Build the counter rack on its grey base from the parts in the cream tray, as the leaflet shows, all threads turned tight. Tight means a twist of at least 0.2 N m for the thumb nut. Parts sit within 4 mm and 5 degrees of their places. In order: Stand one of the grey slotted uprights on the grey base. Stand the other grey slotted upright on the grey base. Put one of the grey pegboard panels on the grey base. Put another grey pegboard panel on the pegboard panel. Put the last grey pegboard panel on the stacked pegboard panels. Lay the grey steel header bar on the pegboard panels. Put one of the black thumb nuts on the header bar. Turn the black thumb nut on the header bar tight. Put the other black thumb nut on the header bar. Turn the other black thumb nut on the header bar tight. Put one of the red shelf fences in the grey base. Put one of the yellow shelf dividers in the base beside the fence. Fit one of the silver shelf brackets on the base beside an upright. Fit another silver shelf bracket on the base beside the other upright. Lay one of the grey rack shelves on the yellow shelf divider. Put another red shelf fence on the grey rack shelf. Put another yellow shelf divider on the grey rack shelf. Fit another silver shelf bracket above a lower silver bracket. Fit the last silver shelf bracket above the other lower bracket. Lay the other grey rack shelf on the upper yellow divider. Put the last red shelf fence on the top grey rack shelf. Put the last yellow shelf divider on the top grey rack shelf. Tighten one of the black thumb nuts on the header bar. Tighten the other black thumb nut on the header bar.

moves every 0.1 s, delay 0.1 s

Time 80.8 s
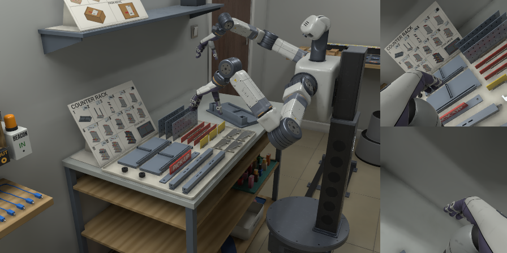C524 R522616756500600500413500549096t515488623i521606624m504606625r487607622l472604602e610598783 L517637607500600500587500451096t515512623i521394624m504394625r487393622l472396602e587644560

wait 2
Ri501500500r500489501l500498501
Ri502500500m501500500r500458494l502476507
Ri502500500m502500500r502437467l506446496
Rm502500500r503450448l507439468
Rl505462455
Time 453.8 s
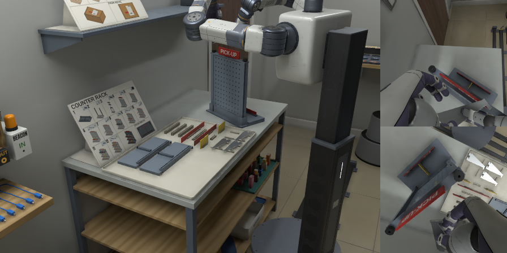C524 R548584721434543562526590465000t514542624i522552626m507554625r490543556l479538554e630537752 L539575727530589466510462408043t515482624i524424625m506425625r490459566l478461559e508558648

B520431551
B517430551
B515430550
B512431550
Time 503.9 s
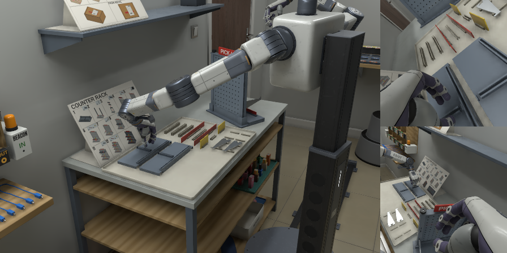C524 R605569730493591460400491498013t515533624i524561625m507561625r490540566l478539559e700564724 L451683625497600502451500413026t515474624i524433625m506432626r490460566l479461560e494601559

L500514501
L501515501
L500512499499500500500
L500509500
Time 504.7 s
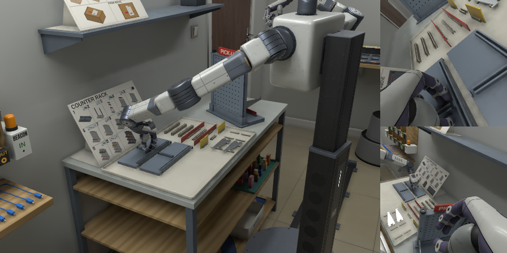C524 R605569730493591460400491498013t515533624i524561625m507561625r490540566l478539559e700564724 L451690625497600501450500413026t515474624i524433625m506432626r490460566l479461560e495605563

Lt500495500i500504500m500506500
hold
Lt500495500i500505500m500506500
Lt500495500i500505500m500506500
R499500500 Lt500495500i500505500m500501500
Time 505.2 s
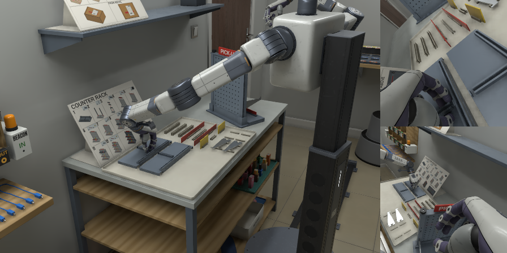C524 R605569730493591460400491498013t515533624i524561625m507561625r490540566l478539559e700564724 L451690625497600501450499413016t515469625i524438625m506439626r490460566l479461560e495605563

L500502500t500494500i500505500
Lt500494500i500501500
Lt500494499
Lt500493499
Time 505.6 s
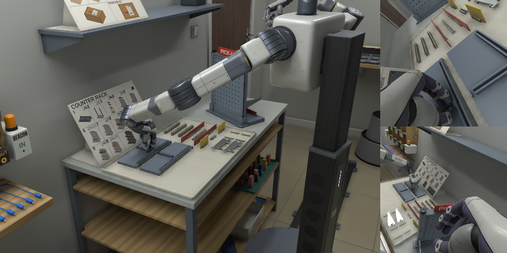C524 R605569730493591460400491498013t515533624i524561625m507561625r490540566l478539559e700564724 L451690625497600501450500413010t515465625i524440626m506439626r490460566l479461560e495605563

Lt501492497i499506498m500505498r500500499l500500499
Lt502480492i498513496m499511495r500500497l500500498
Lt504469485i497519493m499517492l501500497
Lt505466483i496519492m499517492r500500497
Lr500500497l501499497
Lm498515492r500500497
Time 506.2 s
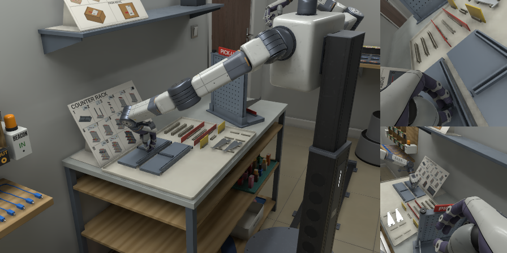C524 R605569730493591460400491498013t515533624i524561625m507561625r490540566l478539559e700564724 L451690625497600501451500413006t515462624i524442625m507441625r490460563l479461557e495605563

Lr500500497l500500498
Lr500500497l500500498
L500501500
L500499500r500499497l500499498
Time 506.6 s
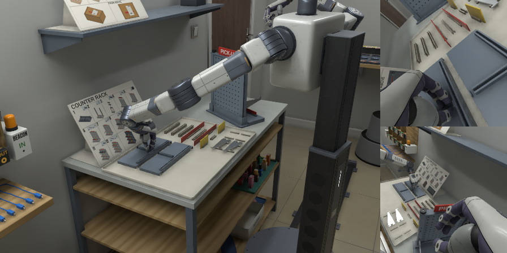C524 R605569730493591460400491498013t515533624i524561625m507561625r490540566l478539559e700564724 L451690625497600501450500413006t514462624i521442625m507441625r490460559l479460554e495605563

L500495500
L500489500
L499484500r499499499l500499499
L500485499
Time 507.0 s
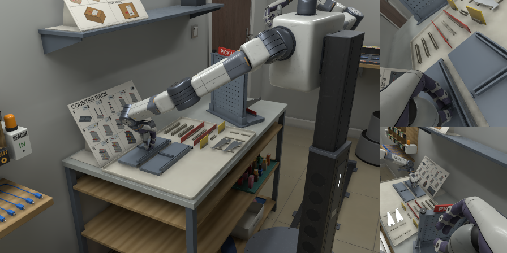C524 R605569730493591460400491498013t515533624i524561625m507561625r490540566l478539559e700564724 L451688625497600501450500413006t514462624i521442625m507441625r491459557l479459552e495604562

L500489500
L500494500r500498499
hold
L500499500
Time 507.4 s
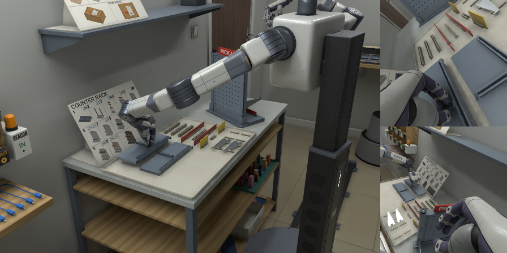C524 R605569730493591460400491498013t515533624i524561625m507561625r490540566l478539559e700564724 L451684625497600501450500413006t514462624i521442625m507441625r490458556l478458551e494602559

hold
hold
Lt505467483l501502502
hold
Ll501502502
Ll502502502
hold
Ll501501501
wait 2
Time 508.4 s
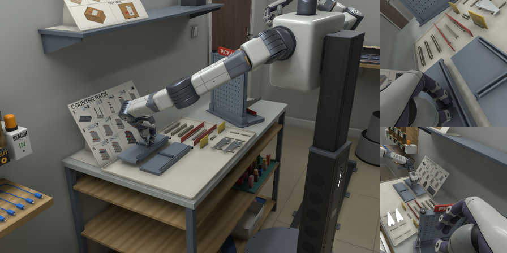C524 R605569730493591460400491498013t515533624i524561625m507561625r490540566l478539559e700564724 L451684625497600501450500413005t514462624i521441625m507441625r490457556l480462554e494602559

hold
L501495500501499500500
L503488499501497500500
L506476496502494500500
L509466495504492500500e501479465
L512455494505490500500e504471457
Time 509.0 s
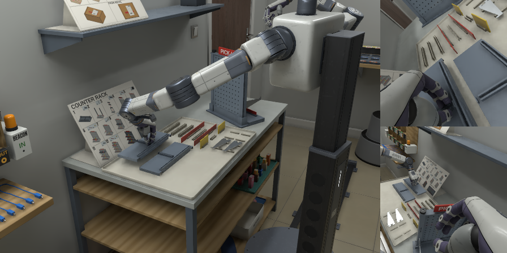C524 R605569731493591459400491498013t515533624i524561625m507561625r490540566l478539559e700564724 L452679624497600503455501411005t514462624i521441625m507441625r490457556l480462554e494597550

L514449493505489500500
L515446492505488500500
L515446493506488500500
L515445493506488500500
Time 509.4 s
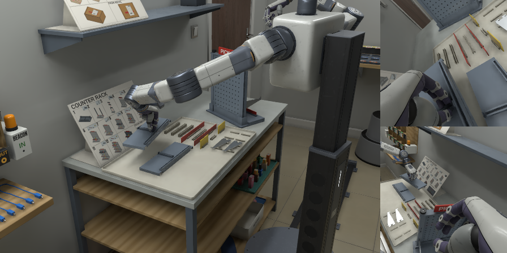C524 R605569730493591460400491498013t515533624i524561625m507561625r490540566l478539559e700564724 L457662622496600508467507406005t514462624i521441625m507441625r490457556l480462554e496588537

L515446493505488499500
L515445493505488499500
L515446493504488499500
L516446492504489500500
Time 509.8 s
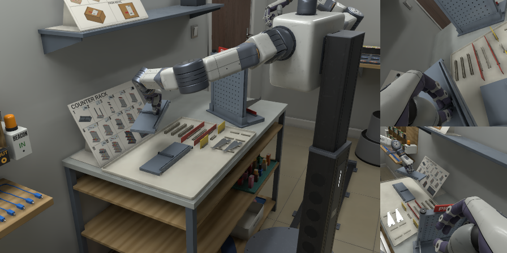C524 R605569730493591460400491498013t515533624i524561625m507561625r490540566l478539559e700564724 L463637619494599515486514402005t514462624i521441625m507441625r490457556l480462554e504573521

L515446492504489500500
L515446492504489499500
L515446493504489499500
L515445494504489498500
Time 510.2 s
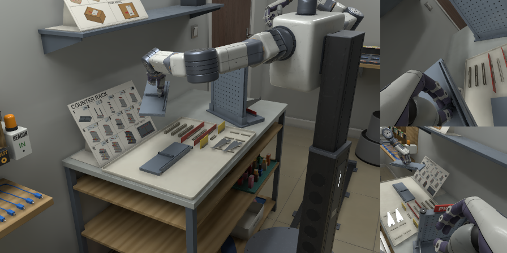C524 R605569730493591460400491498013t515533624i524561625m507561625r490540566l478539559e700564724 L468619616492598519499519402005t514462624i521441625m507441625r490457556l480462554e510566514

L515447494503489498500e519488484
L514452495502489498500
L512458497501490498500
L509470499501493498500
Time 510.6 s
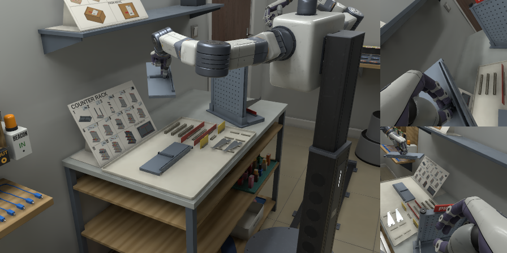C524 R605569730493591460400491498013t515533624i524561625m507561625r490540566l478539559e700564724 L474598614490597522514523404005t514462624i521441625m507441625r490457556l480462554e518560508

L506481500500495499500
L502491500500497499500
hold
hold
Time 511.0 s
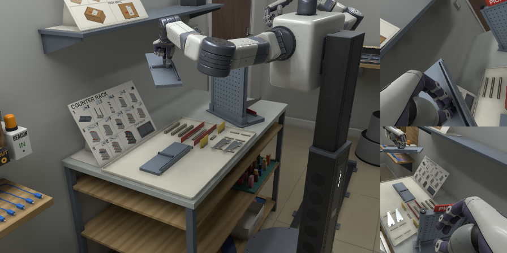C524 R605569730493591460400491498013t515533624i524561625m507561625r490540566l478539559e700564724 L477589614490597521523523405005t514462624i521441625m507441625r490457556l480462554e519559507

hold
R501500500
B500497501
B501493502
B503487504
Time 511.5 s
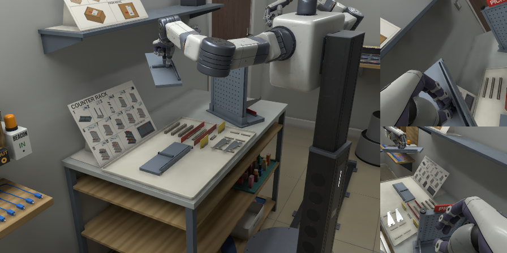C524 R605569730493591460400491498013t515533624i524561625m507561625r490540566l478539559e700564724 L477589614491597522523523405005t514462624i521441625m507441625r490457556l480462554e520559507

L502499502 B504482506
B505476508
B506471509
B507467510
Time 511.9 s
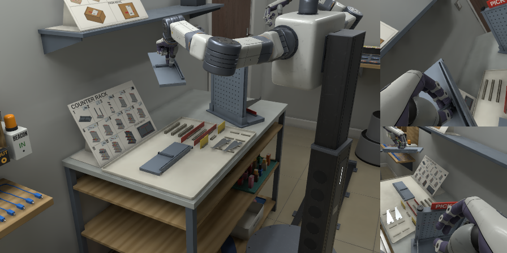C524 R607569736494591460400491496013t515533624i524561625m507561625r490540566l478539559e701564732 L481589618491597522524523406005t514462624i521441625m507441625r490457556l480462554e525559512

B507462512
B508457514
B509453515
R501501502 B508449516
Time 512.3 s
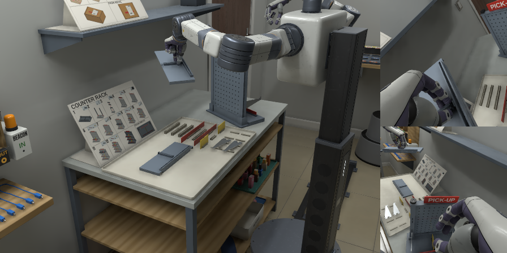C524 R610569750495591459401491493013t515533624i524561625m507561625r490540566l478539559e705564749 L489589627490597521528523407005t514462624i521441625m507441625r490457556l480462554e537559522

B508444517
B509440519
B508437520
B507434521
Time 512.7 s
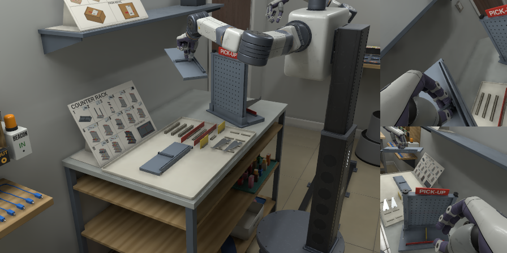C524 R616569769497591459401491488013t515533624i524561625m507561625r490540566l478539559e711564773 L501589640489597521532523408005t514462624i521441625m507441625r490457556l480462554e554559538

B507431521
B506429522
B505427522
B504426523
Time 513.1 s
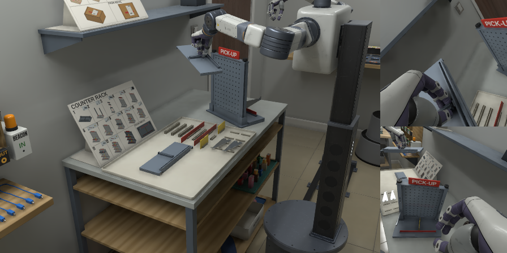C524 R623569793500591459402491482013t515533624i524561625m507561625r490540566l478539559e717564802 L516589657487597520538523410005t514462624i521441625m507441625r490457556l480462554e575559558

B502424523
B501424523
B500424523
B499425523
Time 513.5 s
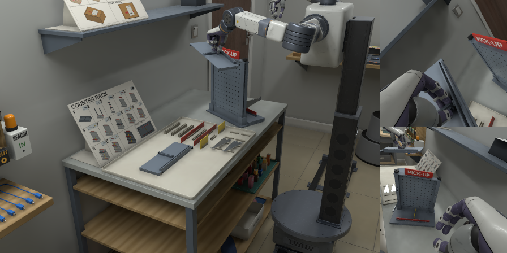C524 R630569818503591459404491475013t515533624i524561625m507561625r490540566l478539559e724564834 L533589675486597519544523413005t514462624i521441625m507441625r490457556l480462554e599559581

B497425523
B496426523
B495429522
B494431522
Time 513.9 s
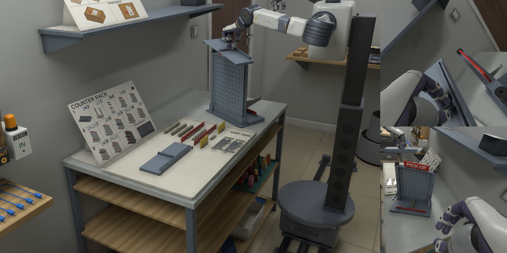C524 R638569843505591459406491468013t515533624i524561625m507561625r490540566l478539559e730564865 L551589693485597518550523416005t514462624i521441625m507441625r490457556l480462554e623559603

B493433521
B492435520
B492440518
B492443518
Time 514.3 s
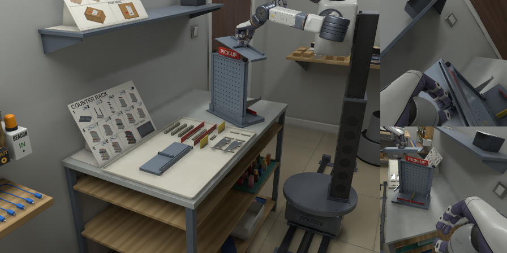C524 R646569864508591460408491463013t515533624i524561625m507561625r490540566l478539559e736564892 L568589710484597517555523420005t514462624i521441625m507441625r490457556l480462554e646559625

B491447517
B491451516
B492456514
B492460512
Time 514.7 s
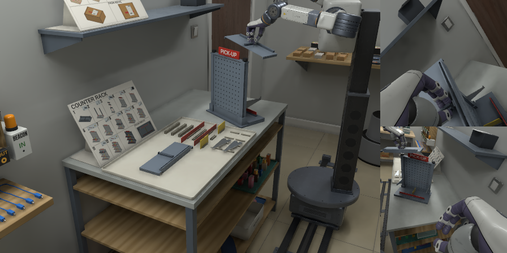C524 R652569882510591460410491458013t515533624i524561625m507561625r490540566l478539559e741564914 L582589723483597516559523423005t514462624i521441625m507441625r490457556l480462554e664559642

B492465511
B493470510
B495476508
B496480506
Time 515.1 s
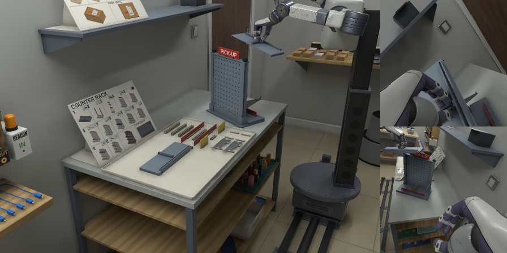C524 R656569893511591460411491455013t515533624i524561625m507561625r490540566l478539559e744564928 L591589733482597515562523425005t514462624i521441625m507441625r490457556l480462554e676559654

B496485505
B497491503
hold
hold
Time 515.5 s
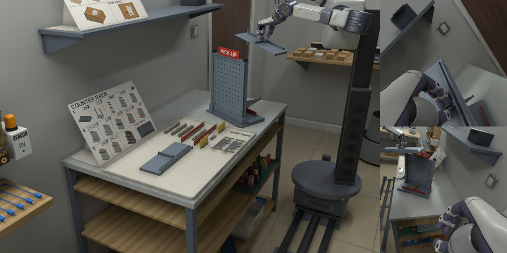C524 R658569898512591461412491454013t515533624i524561625m507561625r490540566l478539559e745564934 L596589737482597515563523426005t514462624i521441625m507441625r490457556l480462554e681559659

hold
hold
hold
hold
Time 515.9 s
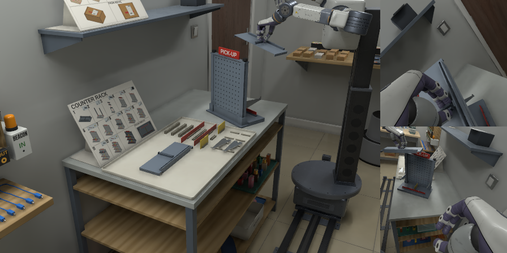C524 R657569897512591461412491454013t515533624i524561625m507561625r490540566l478539559e745564934 L595589736482597515563523426005t514462624i521441625m507441625r490457556l480462554e681559659

hold
hold
hold
hold
